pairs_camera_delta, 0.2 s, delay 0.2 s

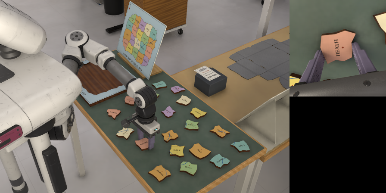R 5 178 1316, 1 78 62, -64 -47 61, 51. Base. Camera 973, -1 -78 -62

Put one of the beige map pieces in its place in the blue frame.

position x=-1 y=-5 z=-4 grip=-11 | base forward=+0 left=+0 turn_left=+0.0
